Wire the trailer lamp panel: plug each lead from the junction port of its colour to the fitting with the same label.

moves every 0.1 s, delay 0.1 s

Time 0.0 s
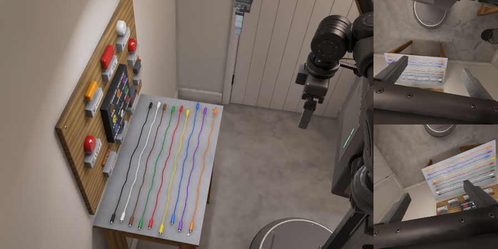C551 R548692505500600500466500406110e614632505 L577685408500600500467500406110e586625341

hold
B504500495
B515500483
B529499466
R495503505 B543498450
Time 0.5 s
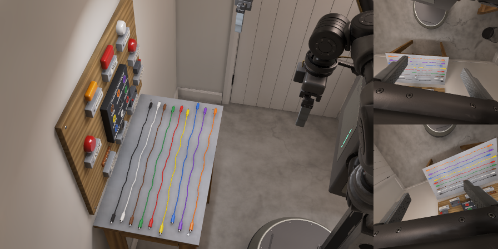C551 R549691508499600500464500407110e613632506 L575685410500600500464500407110e583625344

B553497438
R494504508 L493502508 B560496431
R498502505 B561496430
B558496434
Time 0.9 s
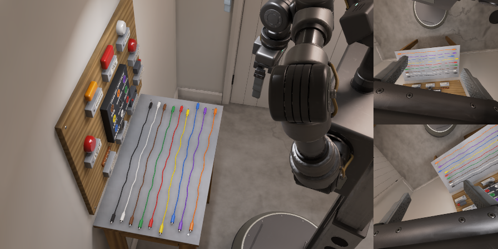C551 R544692537500600500447500415110e610632521 L552685436501600500447500415110e552625365

B550497443
B541498453
B528499469
R501498496 L502499495 B513499486
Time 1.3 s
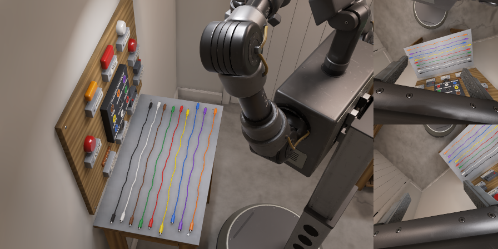C551 R547692562500600500434500425110e609632536 L538685462500600500435500424110e525625393

R500498495 B502500504
B499500519
B499500534
R499499497 L500499497 B500500548
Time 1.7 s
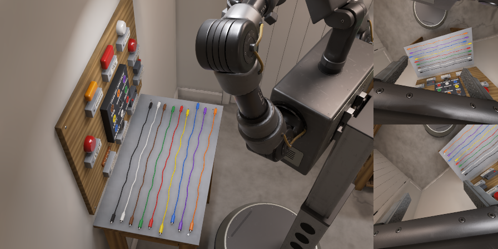C551 R544691561500600500436500423110e606632538 L538685460500600500436500423110e522625395

R496502501 B500500560
L496501501 B501500568
R498501500 B501500574
B501500576
